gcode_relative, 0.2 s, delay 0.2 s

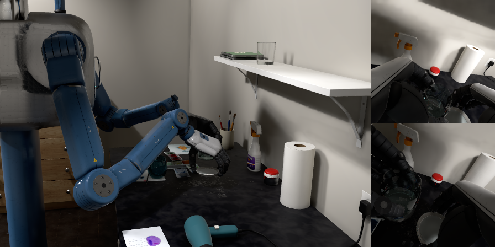R 621 -153 81, 11 25 -96, 98 -21 6, 84, tips 22 11 177, 30 115 178, 5 119 178, -18 113 173, -39 115 155. L 640 -64 151, 5 -79 -61, -100 -6 0, 64, tips 22 -20 177, 30 -104 178, 5 -106 178, -18 -101 172, -38 -122 156. Camera 182 -1675 663, 21 95 -24, 98 -21 2

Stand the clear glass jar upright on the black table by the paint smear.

T1 G91 G1 X0.0 Y-0.4 Z-6.5 A0.0 B0.0 C0.0 S69.5
T2 G91 G1 X0.0 Y0.0 Z0.0 A0.0 B0.0 C0.0 S49.4
